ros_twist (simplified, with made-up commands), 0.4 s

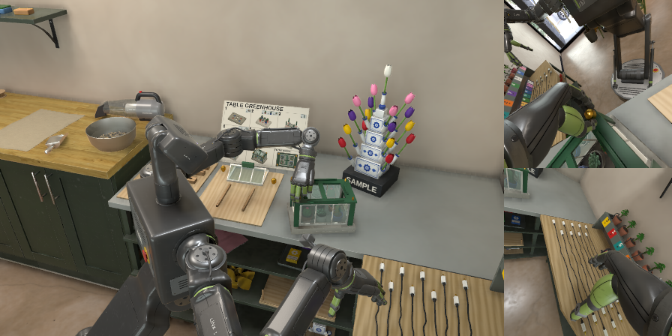R 333 -419 254, 0 0 -100, 100 0 0, 96, tips 15 -12 123, 21 106 124, 4 106 125, -13 107 122, -28 104 102. L 517 116 166, 0 0 -100, 71 70 0, 18, tips 15 -30 125, 24 -64 126, 6 -64 125, -10 -41 61, -21 -40 55. Base. Camera -181 -924 1065, 38 76 -53, 89 -45 -1

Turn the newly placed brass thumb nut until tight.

right_twist: {linear: {x: 0.000, y: 0.000, z: 0.000}, angular: {x: 0.00, y: 0.00, z: 0.00}}
right_gripper: {position: 0.096}
right_thumb: {thumb_x: 0.000, thumb_y: 0.000, thumb_z: 0.000}
right_index: {index_x: 0.000, index_y: 0.000, index_z: 0.000}
right_middle: {middle_x: 0.000, middle_y: 0.000, middle_z: 0.000}
right_ring: {ring_x: 0.000, ring_y: 0.000, ring_z: 0.000}
right_little: {little_x: 0.000, little_y: 0.000, little_z: 0.000}
left_twist: {linear: {x: 0.001, y: -0.001, z: 0.000}, angular: {x: 0.01, y: 0.01, z: 1.47}}
left_gripper: {position: 0.031}
left_thumb: {thumb_x: 0.000, thumb_y: 0.018, thumb_z: 0.001}
left_index: {index_x: 0.001, index_y: -0.017, index_z: 0.001}
left_middle: {middle_x: 0.000, middle_y: -0.016, middle_z: 0.001}
left_ring: {ring_x: 0.000, ring_y: 0.001, ring_z: 0.003}
left_little: {little_x: 0.000, little_y: 0.000, little_z: 0.001}
cmd_vel: {linear: {x: 0.000, y: 0.000}, angular: {z: 0.000}}
